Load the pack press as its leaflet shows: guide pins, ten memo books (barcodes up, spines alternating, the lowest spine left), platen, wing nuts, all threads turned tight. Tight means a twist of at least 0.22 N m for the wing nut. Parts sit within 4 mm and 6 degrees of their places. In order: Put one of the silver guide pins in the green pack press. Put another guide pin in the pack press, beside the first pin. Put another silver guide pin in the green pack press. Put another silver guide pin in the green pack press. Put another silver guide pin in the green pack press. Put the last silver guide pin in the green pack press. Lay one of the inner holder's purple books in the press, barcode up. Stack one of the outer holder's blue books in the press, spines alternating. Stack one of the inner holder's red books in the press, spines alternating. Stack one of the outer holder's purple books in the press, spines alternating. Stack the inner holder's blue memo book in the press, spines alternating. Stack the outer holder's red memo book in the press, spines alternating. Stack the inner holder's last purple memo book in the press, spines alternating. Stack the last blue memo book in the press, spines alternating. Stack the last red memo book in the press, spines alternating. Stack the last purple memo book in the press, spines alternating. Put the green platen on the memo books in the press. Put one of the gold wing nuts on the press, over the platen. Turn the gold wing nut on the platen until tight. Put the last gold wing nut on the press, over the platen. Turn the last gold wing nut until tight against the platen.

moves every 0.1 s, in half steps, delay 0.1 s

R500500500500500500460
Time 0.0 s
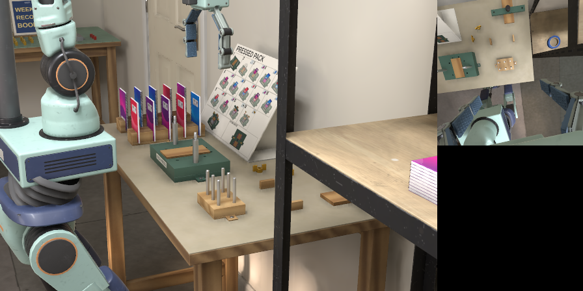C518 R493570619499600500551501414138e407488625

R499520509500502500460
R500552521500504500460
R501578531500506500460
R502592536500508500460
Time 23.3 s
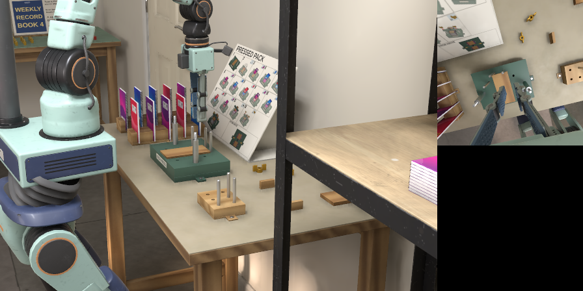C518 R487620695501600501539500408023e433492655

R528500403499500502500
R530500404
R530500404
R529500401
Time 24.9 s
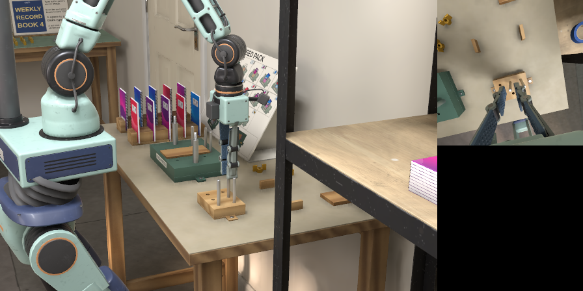C518 R506637631499600501539501408023e454498644

hold
hold
hold
R502500501500500500476
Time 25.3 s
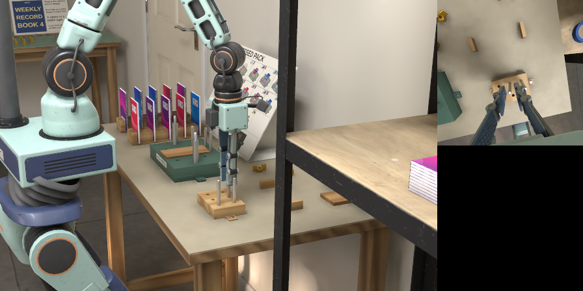C518 R506640631500600501539501408023e456499644

hold
hold
hold
hold
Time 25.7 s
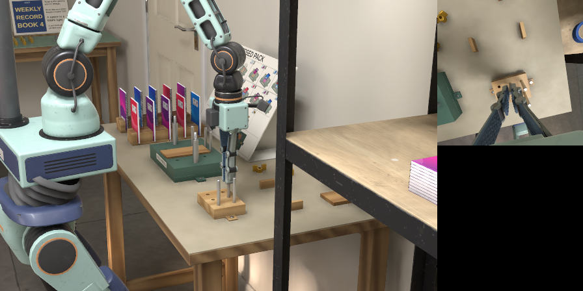C518 R506640631500600501539501408007e456499644

hold
R500480500
R499448502
R498426515
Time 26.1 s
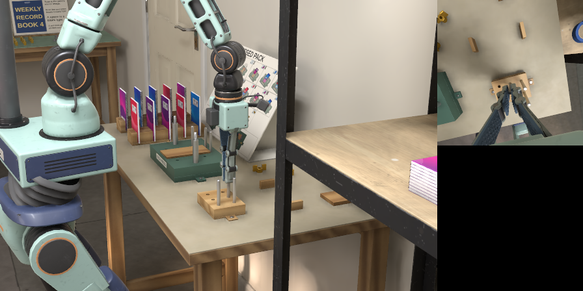C518 R506637631500600501539501408006e452497643

R495420536
R490440561
R485468586
R481492600
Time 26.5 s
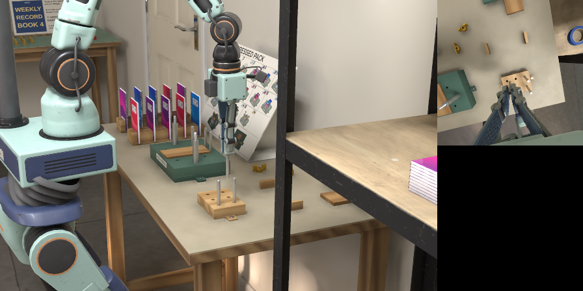C518 R505623639500600501539501408006e441492643

R481500605
R480500602
R480500602
R478500603
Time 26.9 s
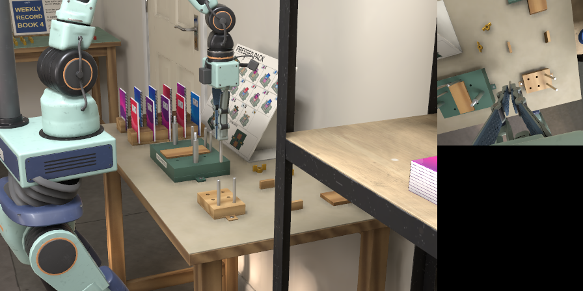C518 R500622663500600500539500408006e437492649

R473502602
R470502600
R466500596502500501500
R467514578
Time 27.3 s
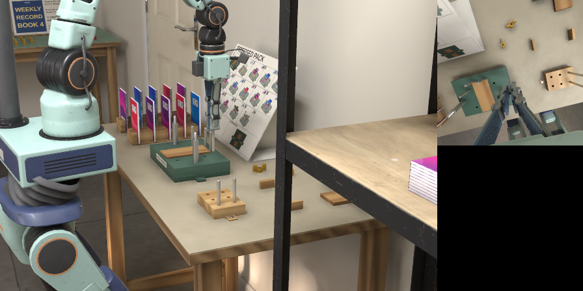C518 R494622685500600499539500408006e436493656

R478536550
R491538520
R497518505
R498502499500500500500
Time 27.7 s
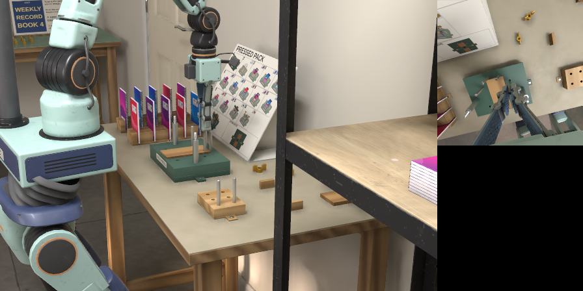C518 R490628695499600500539500408006e438496661

hold
hold
R503504499
R502508501499500497500
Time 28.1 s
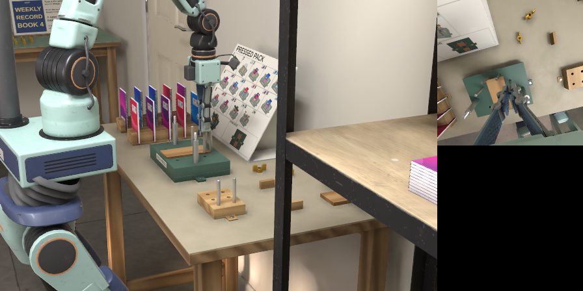C518 R489628695499600500539500408006e438496662

R500510500
R498510499
R500512500
R500514500
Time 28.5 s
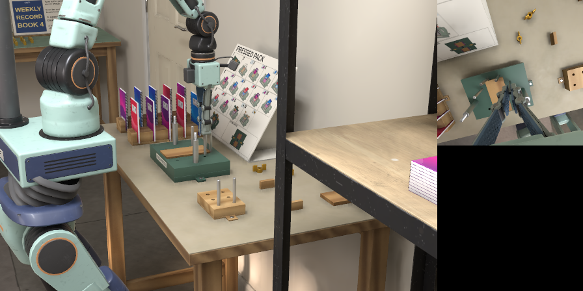C518 R489630695500600499539499408006e439497663

R500518500e505508515
R501522498e508510518
R501526498
R501526498
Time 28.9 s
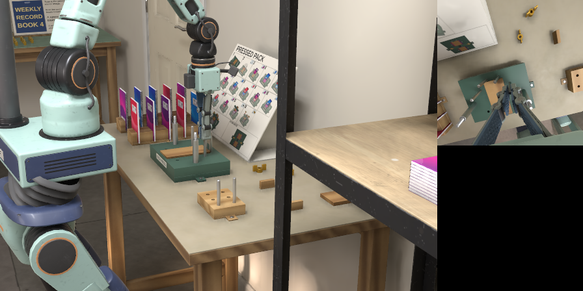C518 R490634695500600499539499408006e440498666

R498516499
hold
hold
hold
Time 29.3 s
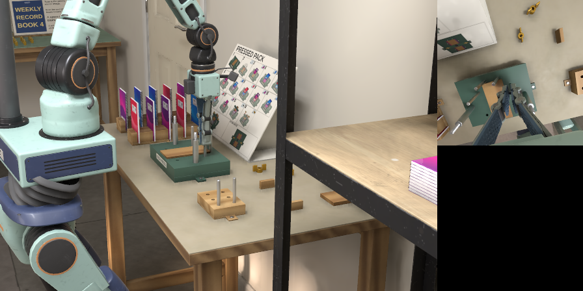C518 R490637695501600500539500408006e442499667

R499504497499500502517
hold
hold
hold
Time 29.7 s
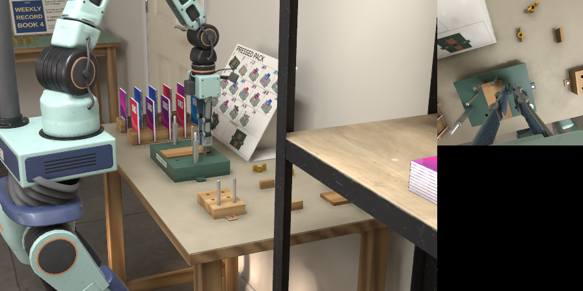C518 R489638695500600499539500408024e442499667

hold
R502498501
R502480501
R499446502
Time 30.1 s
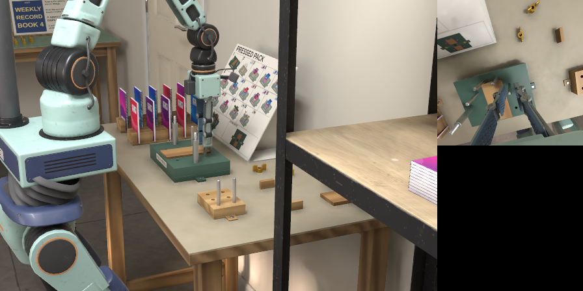C518 R490637695500600499539499408023e442499667

R501424487
R505422459
R512444428
R514474404
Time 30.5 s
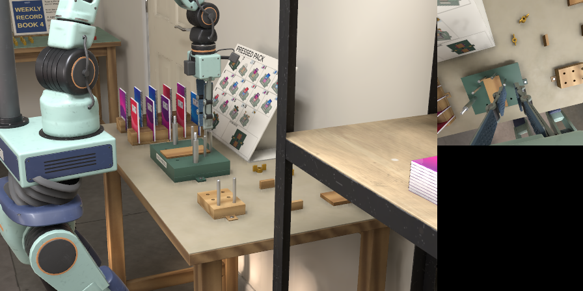C518 R490622689501600500539499408023e435494658

R513496394
R515500391
R515500391
R515500393
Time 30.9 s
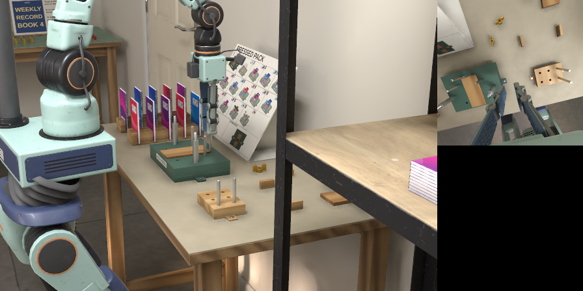C518 R494620663500600500539500408023e432490645

R514500392
R514500392
R515500393
R515500393
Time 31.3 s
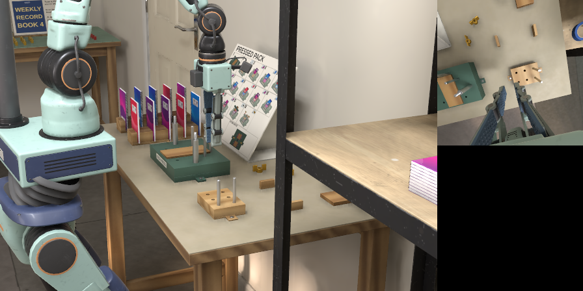C518 R497620642500600501539501408023e433490641

R514512400
R511530414
R509548441499500502500
R505562468
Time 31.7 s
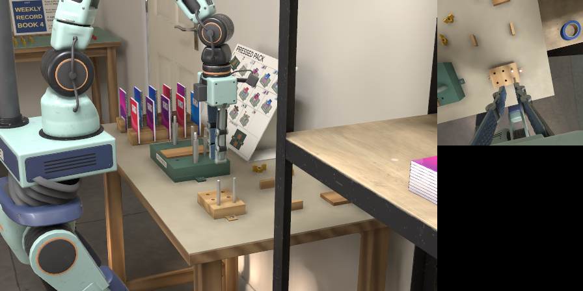C518 R499624622500600501539501408023e439491638

R502566489e558526515
R499562497e552524514
R497544501
R498520499498500499500
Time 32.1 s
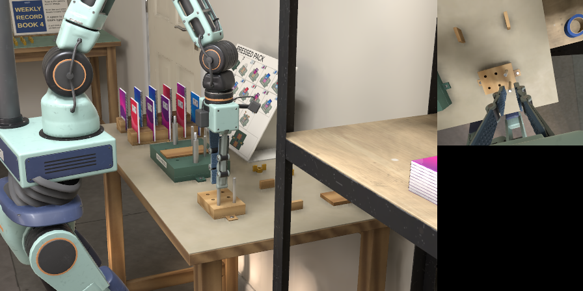C518 R500639619499600501539501408023e455498641

hold
hold
R502500501500500500476
hold
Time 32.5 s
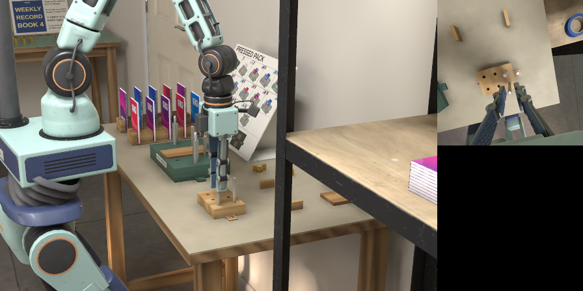C518 R500640619499600501539501408021e455498641

hold
hold
hold
hold
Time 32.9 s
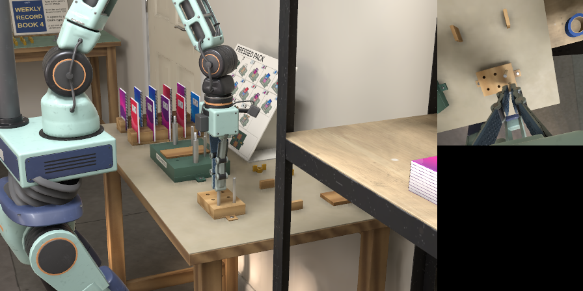C518 R500640619499600501539501408006e455498641

R500494500
R500466500
R500436504
R492420521
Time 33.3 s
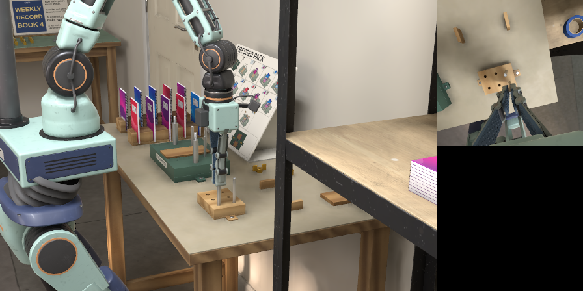C518 R500635619500600501539501408006e452496641

R485424542500500500500
R473452567
R463480587
R460496597
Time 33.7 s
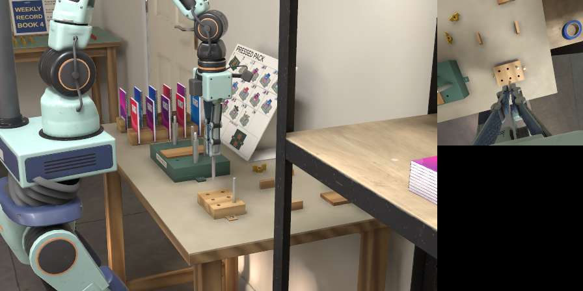C518 R494621633500600500539500408006e432489639

R459500594502500501500
R459500594
R459500594
R460500593
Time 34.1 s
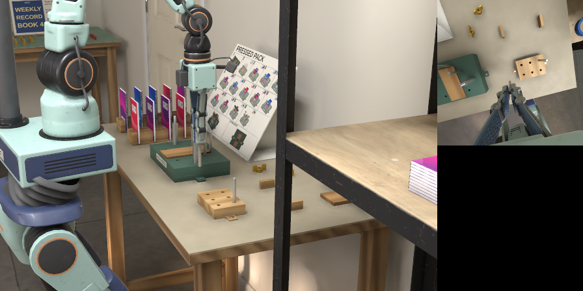C518 R486621651500600499539499408006e427489639

R459500594
R459500594
R459500594
R458500596
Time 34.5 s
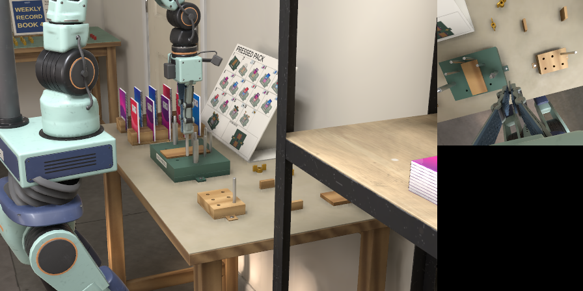C518 R478621672500600499539499408006e425488641

R458500596
R459502594
R461502595
R462502594
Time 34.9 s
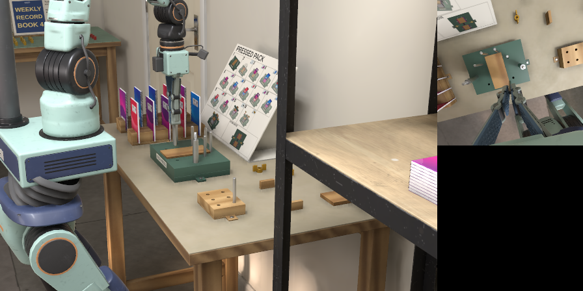C518 R467621695500600499539499408006e425490650

R462506589
R474526561
R484540535
R495530513
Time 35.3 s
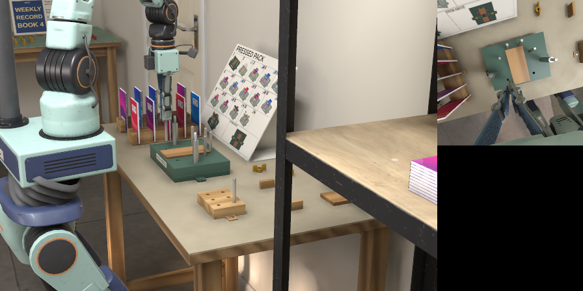C518 R462625709500600498539499408006e426492658

R499510502502500501500
hold
hold
R503504499
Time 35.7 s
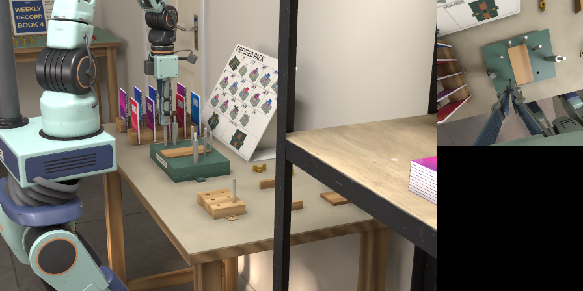C518 R461628710499600499539500408006e428493661

R503510499
R502512501
R500510500
R500510500
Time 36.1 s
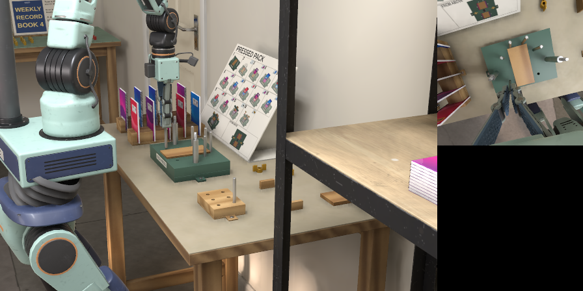C518 R462630710499600499539500408006e429494663

R500512500
R500518500
R500524500499500497500
R500526500
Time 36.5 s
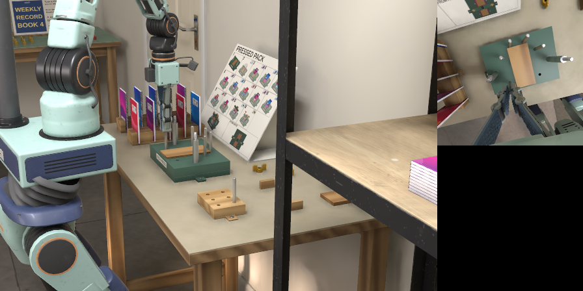C518 R462634710500600499539499408006e430495666

R499526497
R501516498
hold
hold
R499504497499500502517
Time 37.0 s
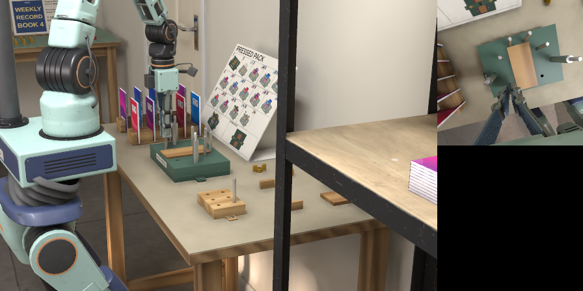C518 R462637710500600499539499408006e431496668

hold
hold
hold
hold
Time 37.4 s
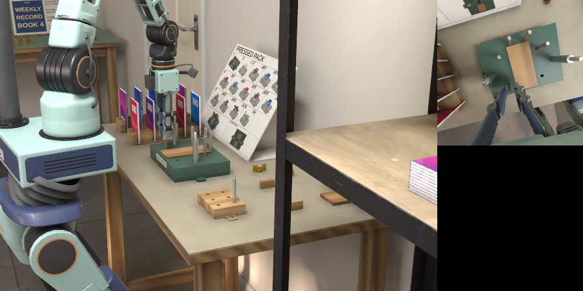C518 R461638709500600499539499408024e432497668

hold
R501480503
R501448503
R508428486
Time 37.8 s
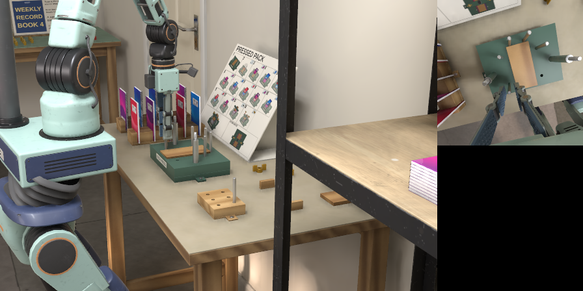C518 R462634710500600499539499408023e429495664

R520426461
R534446437
R546476420
R550496409
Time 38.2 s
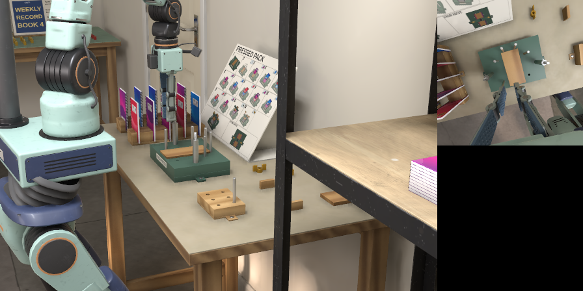C518 R467621700500600500539500408023e426490650

R552500406
R552500406
R551500407
R552500406
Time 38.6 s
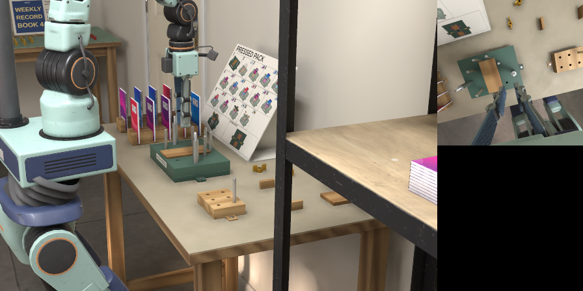C518 R478620679499600500539500408023e427489644

R551500405
R551500405
R552502406
R551502407
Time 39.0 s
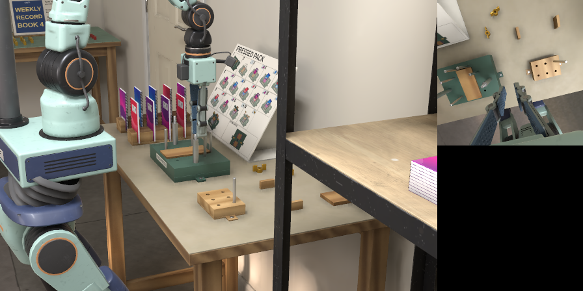C518 R488620661499600501539501408023e429489642

R552500406
R552500406e535508504
R551500407e541512505
R546512416e549514503
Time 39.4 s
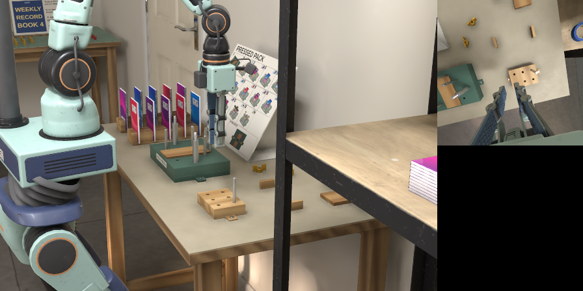C518 R500620640499600501539501408023e436491641

R540530426e561520503
R528548447e562524504
R513560473e556526507
R505564491
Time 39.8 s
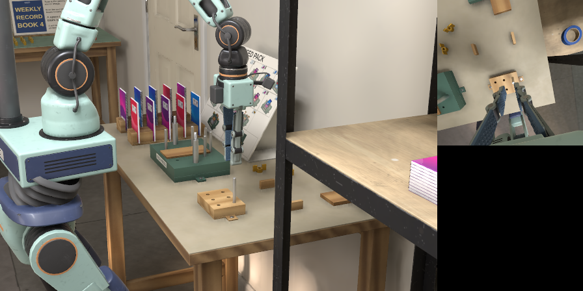C518 R509628624499600501539501408023e452497642

R500560500
R498544499
hold
R500504500
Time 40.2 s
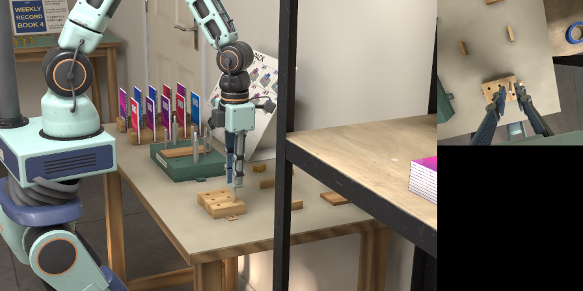C518 R509639623499600501539501408023e459500643

hold
hold
R500500500500500500476
hold
